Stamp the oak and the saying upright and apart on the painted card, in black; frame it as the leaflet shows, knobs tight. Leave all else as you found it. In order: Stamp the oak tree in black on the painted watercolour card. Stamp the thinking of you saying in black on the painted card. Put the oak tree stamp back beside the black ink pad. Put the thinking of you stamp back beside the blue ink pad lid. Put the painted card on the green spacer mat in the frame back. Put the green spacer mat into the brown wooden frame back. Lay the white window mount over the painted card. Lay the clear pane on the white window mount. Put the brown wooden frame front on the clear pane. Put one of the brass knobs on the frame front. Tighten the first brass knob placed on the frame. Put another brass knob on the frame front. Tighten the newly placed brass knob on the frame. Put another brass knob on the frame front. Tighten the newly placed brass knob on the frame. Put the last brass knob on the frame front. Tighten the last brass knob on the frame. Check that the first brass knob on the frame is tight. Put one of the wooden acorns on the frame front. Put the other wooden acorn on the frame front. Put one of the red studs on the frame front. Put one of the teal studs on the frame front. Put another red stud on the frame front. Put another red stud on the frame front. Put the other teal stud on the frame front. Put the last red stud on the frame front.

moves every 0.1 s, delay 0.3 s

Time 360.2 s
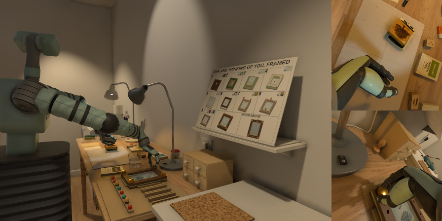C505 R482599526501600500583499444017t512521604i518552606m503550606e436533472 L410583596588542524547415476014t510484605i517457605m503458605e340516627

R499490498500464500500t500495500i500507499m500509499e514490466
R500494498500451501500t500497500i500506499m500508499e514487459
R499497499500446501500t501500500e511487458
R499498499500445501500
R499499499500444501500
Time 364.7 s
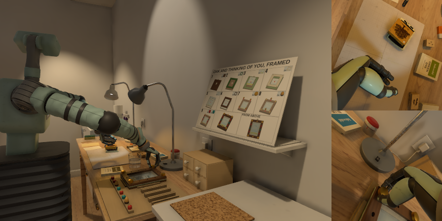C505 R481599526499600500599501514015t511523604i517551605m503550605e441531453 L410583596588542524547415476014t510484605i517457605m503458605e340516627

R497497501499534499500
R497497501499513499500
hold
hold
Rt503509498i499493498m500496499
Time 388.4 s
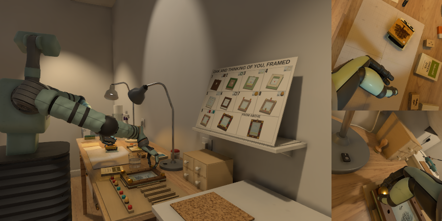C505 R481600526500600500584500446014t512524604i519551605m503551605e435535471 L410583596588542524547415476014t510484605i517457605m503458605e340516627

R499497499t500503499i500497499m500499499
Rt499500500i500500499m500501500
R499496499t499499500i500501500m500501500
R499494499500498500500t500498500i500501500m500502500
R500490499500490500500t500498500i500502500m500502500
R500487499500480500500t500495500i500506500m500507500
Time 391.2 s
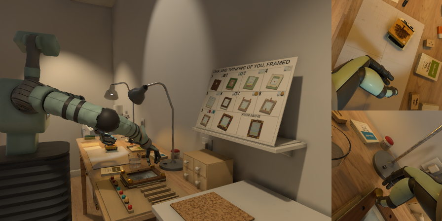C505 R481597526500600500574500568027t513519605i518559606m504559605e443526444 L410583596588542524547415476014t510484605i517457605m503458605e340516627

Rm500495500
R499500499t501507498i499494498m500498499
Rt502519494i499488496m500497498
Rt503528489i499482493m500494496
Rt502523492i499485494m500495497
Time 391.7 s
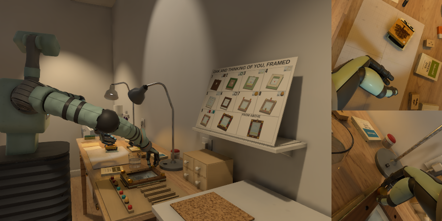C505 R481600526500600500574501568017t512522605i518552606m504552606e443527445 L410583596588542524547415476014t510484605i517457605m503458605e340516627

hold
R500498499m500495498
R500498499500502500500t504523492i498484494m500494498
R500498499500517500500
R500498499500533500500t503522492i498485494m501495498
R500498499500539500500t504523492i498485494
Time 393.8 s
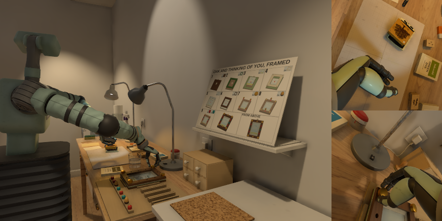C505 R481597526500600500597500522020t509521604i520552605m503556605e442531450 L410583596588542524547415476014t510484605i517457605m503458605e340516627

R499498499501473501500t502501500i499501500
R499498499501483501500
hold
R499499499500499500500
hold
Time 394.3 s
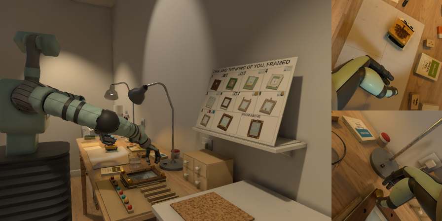C505 R481595526500600500575500566029t512518604i518560605m503560605e443526443 L410583596588542524547415476014t510484605i517457605m503458605e340516627

R499500500t500502500i500497500m500498500
R499506499t500508500i500491500m500492500e499501504
R500512499t500504500i500496500m500498500
R500509499t501512497i499493498m500496499
R499505499t500499500i500496500m500497500
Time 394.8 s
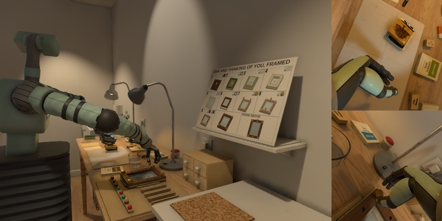C505 R481597526499600500573501568024t513521604i518557606m503558605e443526444 L410583596588542524547415476014t510484605i517457605m503458605e340516627

R501502499i500496500m500496500
Ri500502501m500496501
Rt500505499i500497499m500499500
R499499499t501518495i499490496m500497498
Rt503526490i499483493m501494496
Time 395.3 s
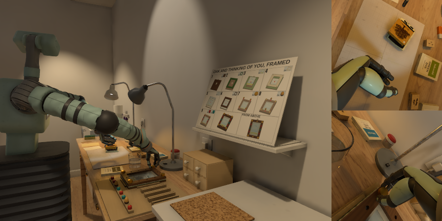C505 R481600526499600500573501568019t513521604i518552606m503552605e443528445 L410583596588542524547415476014t510484605i517457605m503458605e340516627

Rt502520494i499487495m501496498
Rt502520493i499485494
R499498500500502500500t502523492i499483493m500495498
R499498500500513500500t502520493i499486495m500496498
R500498499500525500500t502521492i499487495m500495498
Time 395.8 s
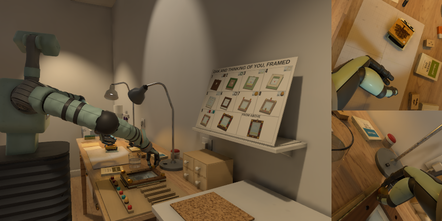C505 R481600526500600500573500568015t513523604i518552605m504551604e443528444 L410583596588542524547415476014t510484605i517457605m503458605e340516627

R500498499500531499500t503524490i499485494m500494497
R500498499499530499500t504527488i499483492m500492496
R500498499500518500500t504524490i499484493m501492497
R500498499500506500500t506527488i499483492m501491496
Rt506524490i500485493m501492497
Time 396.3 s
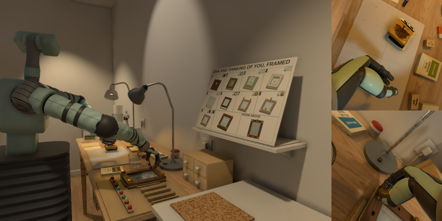C505 R481600526500600500595500531013t511525604i518550605m503552604e440533449 L410583596588542524547415476014t510484605i517457605m503458605e340516627

Rt506527488i500483492m501491496
Rt505521493i500487495m501493498
R499497499t501507498i499496499m500498499
Rt499499500i499501500m500501500
R499496499t499499500i499501500m500501500
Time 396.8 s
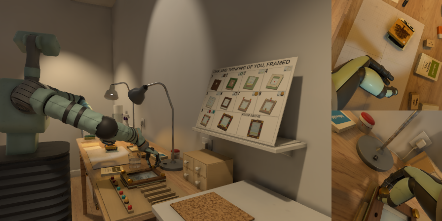C505 R481600526500600500597500526014t512525604i518550605m503552605e440534450 L410583596588542524547415476014t510484605i517457605m503458605e340516627

R499495499500499500500t499498500i499502500m500502500
R499491499500491500500t500498500i499502500m500502500e505491495
R499487499500480500500t500496500i499506500m500506500e507486488
R499489499500470500500t501496500i500507500e506485485
R499493499500466500500t502498500
R500496499501478500500i501503500
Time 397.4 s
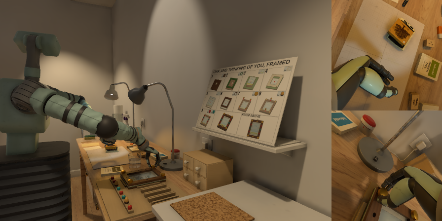C505 R481598526500600500595500532020t511521604i517553605m503555605e441532449 L410583596588542524547415476014t510484605i517457605m503458605e340516627

R500497499501492500500
hold
hold
R499506499500500501500t500503500i500498500m500498500
R499512498t500508500i500492500m500492500
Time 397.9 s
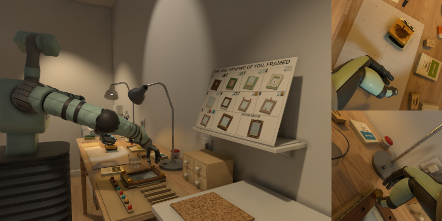C505 R481595526501600500573499568029t512518604i518560605m503560605e443526443 L410583596588542524547415476014t510484605i517457605m503458605e340516627

R500509499t500504500i500496500m500498500
R500504499t501511497i500493498m501497499
R499502499t502521493i499489496m501496498
Rt503529488i499485494m501492497
hold
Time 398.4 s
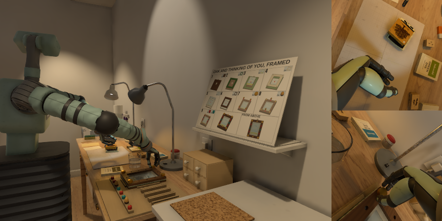C505 R481599526500600500573500568021t512521605i518555605m503556605e442529444 L410583596588542524547415476014t510484605i517457605m503458605e340516627

Rt503527489i500484494m500492497
hold
hold
hold
R500498500500502500500
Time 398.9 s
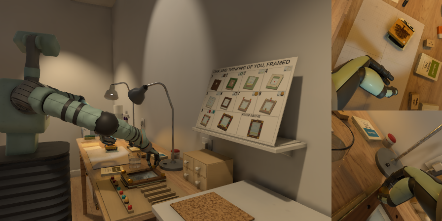C505 R481600526500600500573500568013t514526604i519551604m504553604e442529444 L410583596588542524547415476014t510484605i517457605m503458605e340516627

R500498500500514500500
R500498500500526500500
R501498500500531500500
R501498499499530499500e496507518
R500498498499518499500t506526488i498488495m500491497
hold
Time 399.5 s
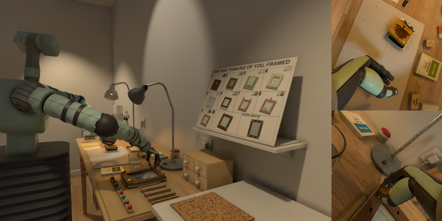C505 R481600526499600500589501546013t511526604i519550604m504554604e441533447 L410583596588542524547415476014t510484605i517457605m503458605e340516627

R499497498500501500500
hold
Rt506520493i498491496m500492497
Rt502507498i499497499m500497499
R499497499t499499500i501500500m500501500
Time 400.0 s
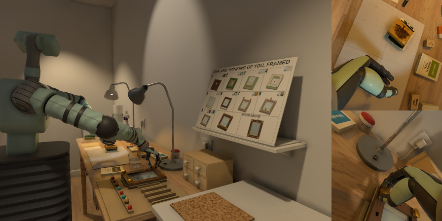C505 R481600526500600500597500526012t510527603i519550604m504555605e440533450 L410583597588542524547415477014t510484605i517457605m503458605e340516627

R499496499t500499500i501500500m500501500
R499495499500498500500t500499500i500501500m500502500
R499490499500490500500t500499500i500502500m500502500
R499487499501481500500t500495500i499505500m500505500
R499489498501472500500t502494500i499507500m500504500
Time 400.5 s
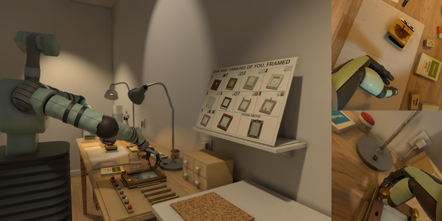C505 R481599526500600500596500527018t510524604i520552604m504557605e441533450 L410583596588542524547415476014t510484605i517457605m503458605e340516627

R500493499500468500500m500501500
R500496499500479500500i499503501
Rt501499501i499501501
R499499500501498501500t501500501
hold
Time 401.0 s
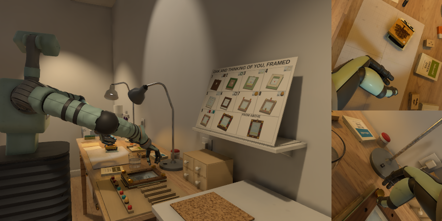C505 R481595526500600499576500565029t512519604i519559605m504561605e443528443 L410583596588542524547415476014t510484605i517457605m503458605e340516627

R499498499500500500500
hold
hold
R501506499t500504500i500497500m500498500
R503512498t500506500i500495500m500492500
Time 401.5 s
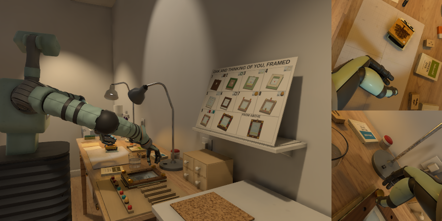C505 R481595526499600500575500566028t512518605i518560605m504560605e443527443 L410583596588542524547415476014t510484605i517457605m503458605e340516627

R502509498i500495500m500490500
R500504498500500499500t500501500i500494500m500495500
R499502499i500494500m500496500
Rt501507498i500497499m500499499
Rt502519494i499491496m500495498
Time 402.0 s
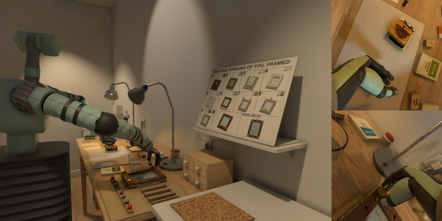C505 R482600525500600500575500566019t512521605i518554606m504552605e442530444 L410583596588542524547415476014t510484605i517457605m503458605e340516627

Rt503530488i499485493m500492496
Rt504531487i499483492m500492496
R500498500m500492496
Ri498483493
R500498500500502500500i498483493m501492497
R500498500500514500500
R500498500500526500500
R500498500500531499500e496509515
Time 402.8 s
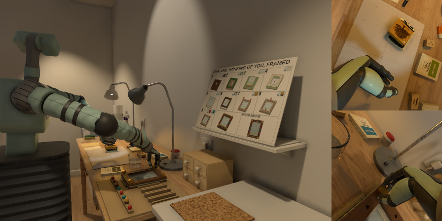C505 R482600525500600500575500566013t512524604i517551605m503550604e442530444 L410583596588542524547415476014t510484605i517457605m503458605e340516627

R500498500500530499500t507526490i500486494m500492496
R500498499500519499500t508525490
R500497499t509525491i499487495
Rt510524491
hold
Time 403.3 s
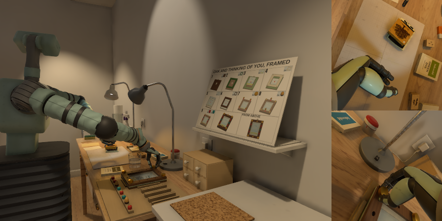C505 R482600526500600500597500526013t508525604i518550604m503551605e440535450 L410583596588542524547415476014t510484605i517457605m503458605e340516627

Rt508519494i499491497m501494498
Rt502507499i500496499m500498500
Rt499500500i501500500m500501500
R500496500t499499500i500501500m500501500
R500495499500499500500t500499499i500502499m500502499
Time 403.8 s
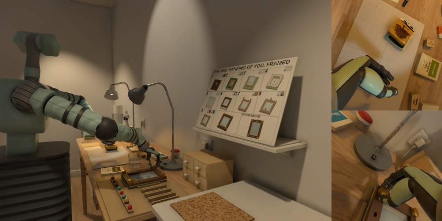C505 R482600525500600500597500524015t509524604i519551605m503551605e440535450 L410583596588542524547415476014t510484605i517457605m503458605e340516627

R499490499500491500500t500499499i500503499m500503499
R499487499500481500500t501496499i500506500m500506500
R499490499500471501500t503496500i499507501m500506501
R499494499501466501500t504497501i499505501m500505501e506485486
R499497499501478500500t504500501
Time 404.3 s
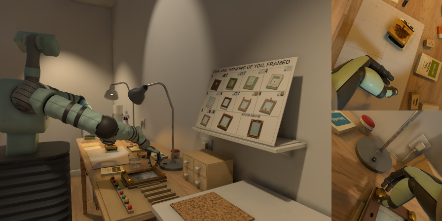C505 R483597526501600499593500538021t508520604i519554604m503555604e441532447 L410583596588542524547415476014t510484605i517457605m503458605e340516627

R500498499501493500500
Ri500501500
hold
R498500499t500504500i500498500m500497500
R498505499t500509500i500492500m500492500
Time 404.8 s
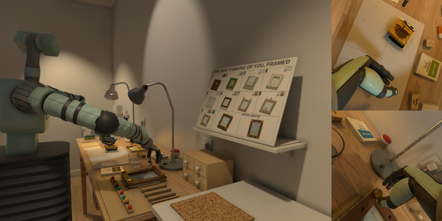C505 R483595526500600500576500565028t512518605i518559605m503560605e443528443 L410583596588542524547415476014t510484605i517457605m503458605e340516627

R498510499499499501500t501504500i500498500m500499500
R499509499t501513496i499493498m500496498
R500506499500500500500t500499500i500497500m500496500
Rm500496500
Ri500503501m500497501
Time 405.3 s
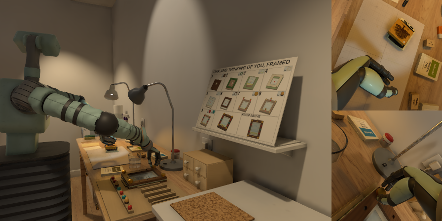C505 R482599525499600499575501566020t512523605i518555605m503556605e442529444 L410583596588541524547415476014t510484605i517457605m503458605e340516627

Rt501508498i500497499m500500499
Rt502520494i499490496m500496498
Rt504530488i499482493m501493496
Rt504530488i499483493m501492497
Ri499482493m501492497
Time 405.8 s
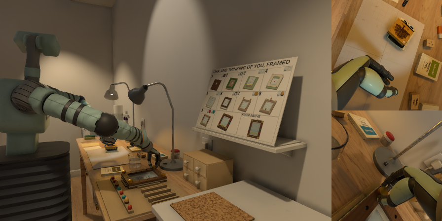C505 R482600525499600499575501566016t512523604i518553605m503551604e442530444 L410583596588542524547415476014t510484605i517457605m503458605e340516627

R499497500500503500500t503529488m500492497
R499498500500514499500t503529487
R499498500500525499500i500481492
R500498500500531500500
R500497500500530500500t507526489i499483494
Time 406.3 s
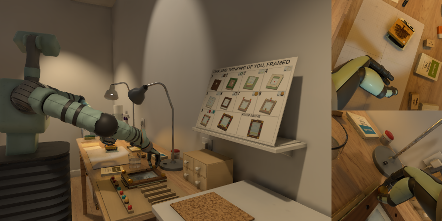C505 R482600525500600500581501558014t511525604i517552605m503550604e441531445 L410583596588542524547415476014t510484605i517457605m503458605e340516627

R500497500500518499500
R500497500500506499500t510523491i497488495m500493497
Rt511523491
Rt512522492i499489496
Rm501494497
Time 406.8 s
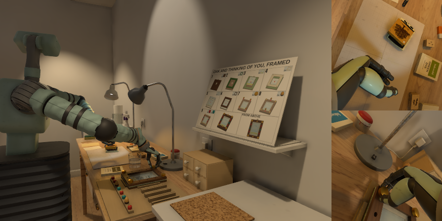C505 R482600526500600500597500523013t507525604i518551605m503551605e439536450 L410583596588542524547415476014t510484605i517457605m503458605e340516627

hold
Rt507515495i499492497m501496498
Rt501504499i499498499m500499500
R500496500t499499500i500501500m499501500
Rt499499500m499502500
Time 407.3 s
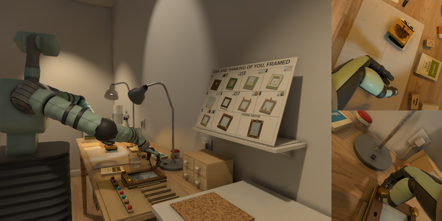C505 R482600525500600500597500523014t509525604i518551605m503551604e439536450 L410583596588542524547415476014t510484605i517457605m503458605e340516627

R499494499500498500500t500499500i500502500m499502500
R499489499500489500500t501499500i500503500m500503500e505489493
R499487499500478500500t502495500i500507500m500506500
R499491499500468500500t504496500m501506500
R499495499500467500500
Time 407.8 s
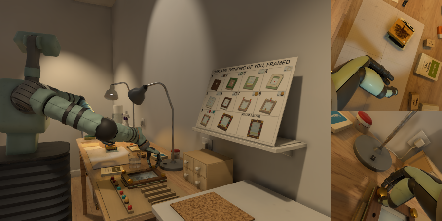C505 R482598526500600500595500530020t508521604i518554605m502554605e440534448 L410583596588542524547415476014t510484605i517457605m503458605e340516627

R500496499500480500500t503500500
R500497499m500501500
Ri499500500
hold
R499501499t501504500i500497500m500497500
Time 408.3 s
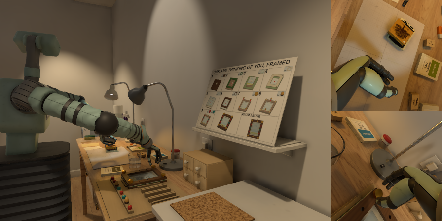C505 R482595526500600499575500566029t512518604i518560605m503559605e442528443 L410583596588542524547415476014t510484605i517457605m503458605e340516627

R499508499501500501500t501510500i500491500m500491500
R499511499t501504500i500498500m500499500
R499508499t500499500m501500500
R499505499t500499500i500497500m500497500
R499502500m500496500
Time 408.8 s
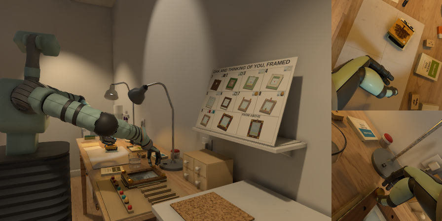C505 R482598526499600500575500566019t513522605i518554605m503554605e442530443 L410583596588542524547415476014t510484605i517457605m503458605e340516627

Rm500495500
Rt500505499m500499500
Rt501517496i499491497m500496499
Rt503527490i499484493m500493496
Rt503530487i499481491m501491495
Rt503528488i499482492
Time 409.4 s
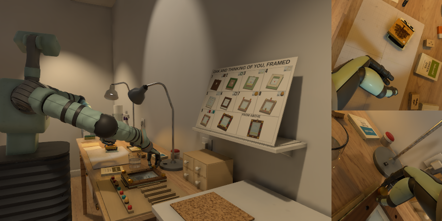C505 R482600526499600500575500566018t513522605i518553606m503552605e441531444 L410583596588542524547415476014t510484605i517457605m503458605e340516627

R500498499500504500500t503529487i499481492m501490496
R500498499500516500500
R500498499500527500500
R500498499500531500500t504527489i498483493e496509517
R500498499500528499500t506524491i497486494m500491496
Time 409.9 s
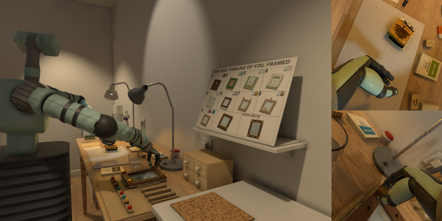C505 R482600525499600500582501557013t512525604i519550605m504551604e441533444 L410583596588542524547415476014t510484605i517457605m503458605e340516627

R500498499499516499500t508523492i496487495
Rt510522492i496489495
Rt511522492
Rt511522492m501492497
Rt507514496i499492497m501495498
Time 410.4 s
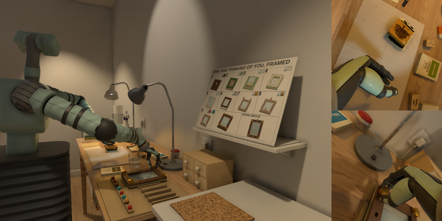C505 R482600526500600500597500523013t507525604i519550605m503552605e439536450 L410583597588542524547415477014t510484605i517457605m503458605e340516627

R500497498t501503499i499498499m500499499
Rt498499500i499500500m500501500
R500496499t498499500i499501500
Rt499499500i500501500m500502500
Rt500499500i500502500m500503500
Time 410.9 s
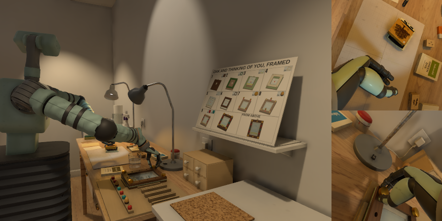C505 R482600526500600500597500523016t508523604i519552605m503553605e439536450 L410583596588542524547415477014t510484605i517457605m503458605e340516627

R499496499t502495500i500507500m500507500
R499495499t504495500i500508500m500505500
R499494499t504497500i499505500m500504500
R499492499t503500500
R496489498501497500500t502501500
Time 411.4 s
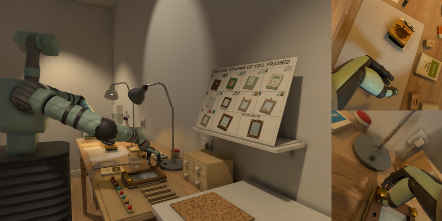C505 R482599525500600500597500523027t509518604i519558605m503559605e439535450 L410583596588542524547415476014t510484605i517457605m503458605e340516627

R485487492501488500500
R474487486500479500500
R467492482500470500500t501500500e502487462
R462497481500464501500
R461499480500462501500
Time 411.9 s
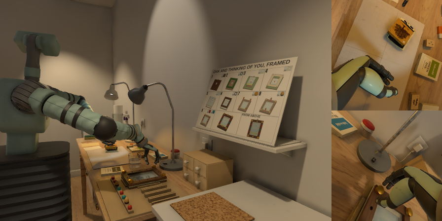C505 R476593523500600500592500539029t512518604i518560605m503560605e441533441 L410583596588542524547415477014t510484605i517457605m503458605e340516627

R461499480500461501500
R461499481500461501500
R462500482500463501500
R467504484500467501500
R476507487500474501500
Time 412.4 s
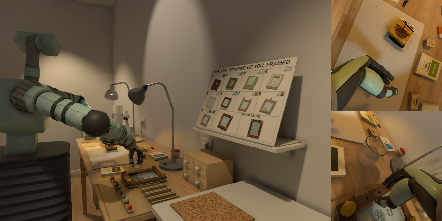C505 R456593512500600500543500590029t513518604i518560605m503560605e440523422 L410583596588542524547415476014t510484605i517457605m503458605e340516627

R488504493500486501500
hold
hold
hold
hold
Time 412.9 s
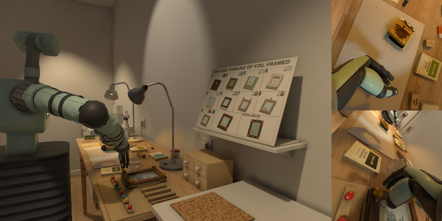C505 R445595507500600500507500600029t513518604i518560605m503560605e440517419 L410583596588542524547415476014t510484605i517457605m503458605e340516627

R498499500
hold
R498499500
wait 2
R500506501t500501500i500499500m500499500
R501512502t500507500i500494500m500494500
R501509501t500509500i500492500m500492500
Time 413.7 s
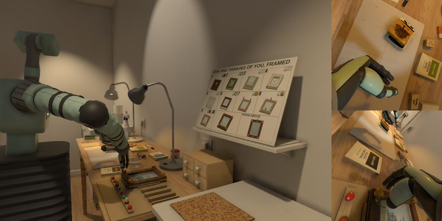C505 R445595507499600500507500600029t513518604i518560605m503560605e440517419 L410583596588542524547415476014t510484605i517457605m503458605e340516627

R499504500t501508498i500495499m500498499
R499501500t502517495i500492497m500498498
Rt503526489i499487494m500496497
R499499501t503527489i499486494m501494498
Rt503527489i499484494m501493498
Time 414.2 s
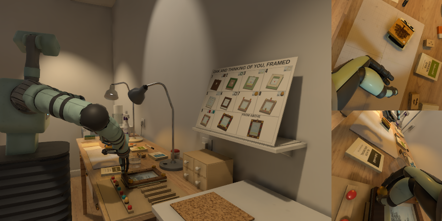C505 R445600507499600500507500600018t513523604i518553605m503555604e440520421 L410583596588542524547415476014t510484605i517457605m503458605e340516627

Ri500483493
hold
Rm500495498
R499498501500502499500
R498498501500513500500
R498498501500525500500
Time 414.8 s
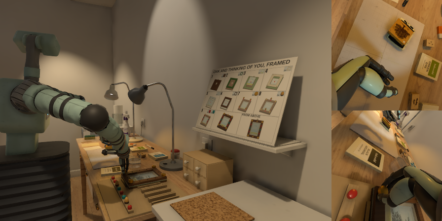C505 R446600508499600500507500600014t512525604i518552604m504551603e440521421 L410583596588542524547415476014t510484605i517457605m503458605e340516627

R499498501500531499500t506527488i498484494
R500498501501530499500
R500498501501519499500
hold
hold
